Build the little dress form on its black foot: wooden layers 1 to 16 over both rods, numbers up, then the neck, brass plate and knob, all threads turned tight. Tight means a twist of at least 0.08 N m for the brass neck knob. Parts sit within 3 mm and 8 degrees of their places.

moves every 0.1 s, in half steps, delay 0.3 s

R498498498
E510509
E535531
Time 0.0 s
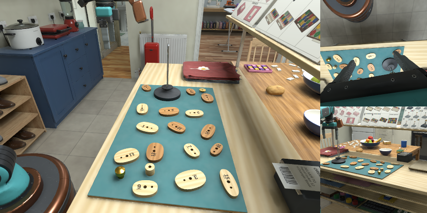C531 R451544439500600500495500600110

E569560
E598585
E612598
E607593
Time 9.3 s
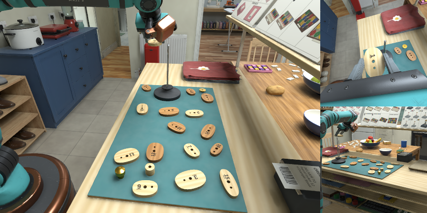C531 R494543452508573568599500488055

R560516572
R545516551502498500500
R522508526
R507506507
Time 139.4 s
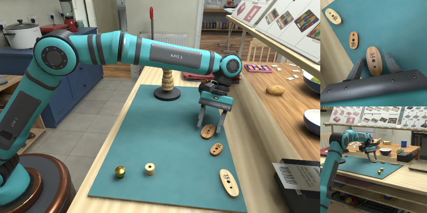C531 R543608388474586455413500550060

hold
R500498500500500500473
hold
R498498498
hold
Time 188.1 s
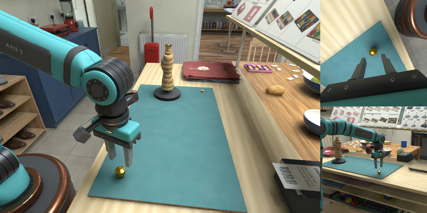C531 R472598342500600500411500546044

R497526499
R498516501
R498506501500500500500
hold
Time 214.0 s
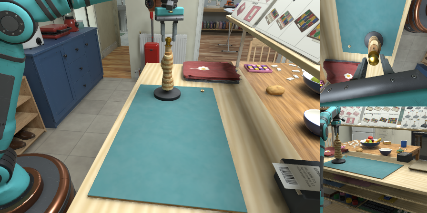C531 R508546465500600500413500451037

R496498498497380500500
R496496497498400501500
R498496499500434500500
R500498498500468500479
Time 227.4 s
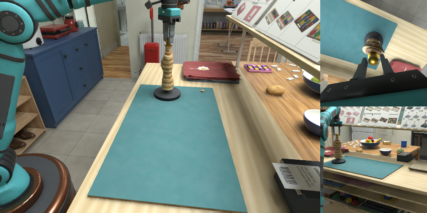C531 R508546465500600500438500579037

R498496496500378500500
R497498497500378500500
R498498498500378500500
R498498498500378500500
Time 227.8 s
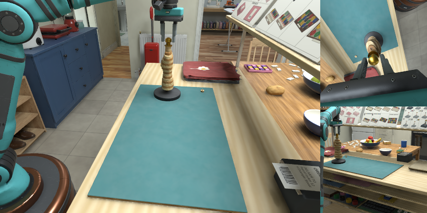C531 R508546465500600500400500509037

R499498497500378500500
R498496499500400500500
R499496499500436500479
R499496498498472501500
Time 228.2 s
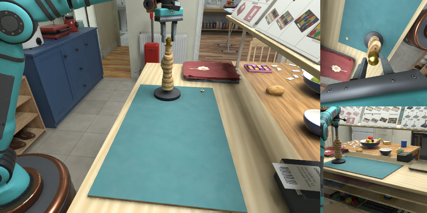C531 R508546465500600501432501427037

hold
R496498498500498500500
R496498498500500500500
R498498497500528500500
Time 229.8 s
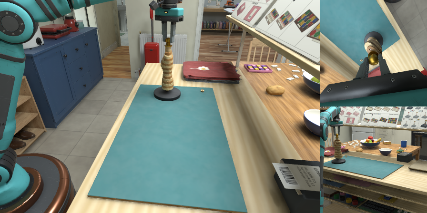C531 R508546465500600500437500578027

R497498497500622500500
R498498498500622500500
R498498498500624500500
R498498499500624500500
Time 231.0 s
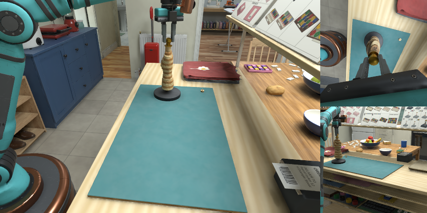C531 R508547465500600500595500532027

R497496497500568500500
R497496497500560500500
hold
hold
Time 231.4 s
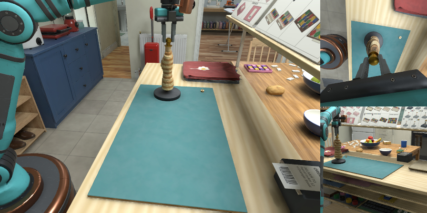C531 R508547465500600500599500512028

R498496498500502500500
hold
hold
R498496498500502500518
hold
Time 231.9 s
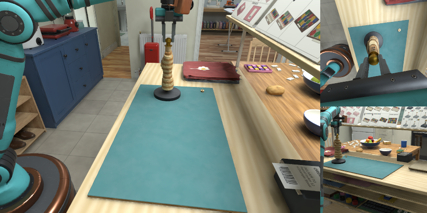C531 R508547465500600500600500500027

hold
R498498498
R498492498
R498478498
R494456496500500500525
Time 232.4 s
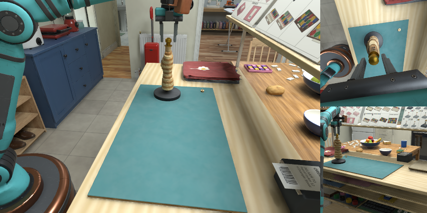C531 R508546465500600500600500499045

R488436492
R472424486
R448424476
R430432468
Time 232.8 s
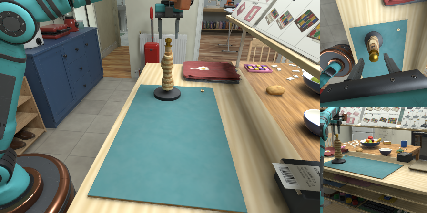C531 R507540465500600500600500499070

R422446464
R438466472
R466482484
hold
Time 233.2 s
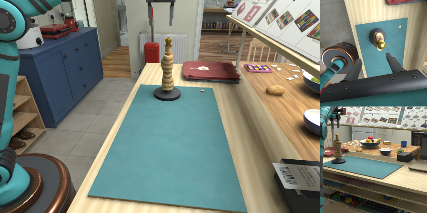C531 R496527460500600500600500499070

hold
R498498498
hold
hold
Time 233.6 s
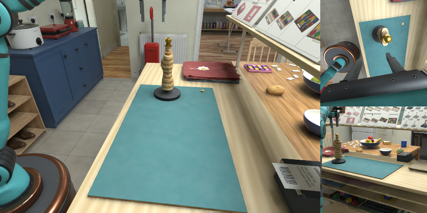C531 R492525458500600500600500499070

R496498498
hold
R496496498
hold
hold
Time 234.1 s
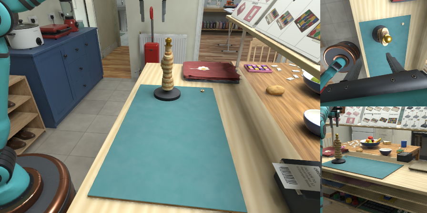C531 R492525458500600500600500499070

hold
hold
hold
hold
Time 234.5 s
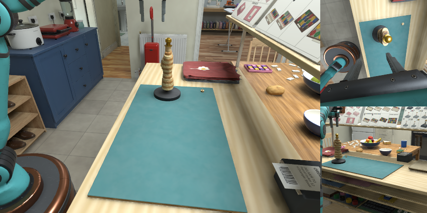C531 R492525458500600500600500499070

hold
hold
hold
hold
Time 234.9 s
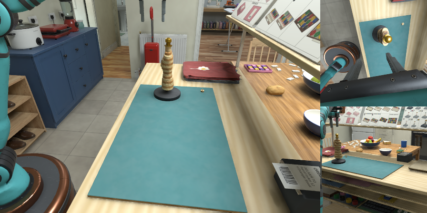C531 R492525458500600500600500499070

done
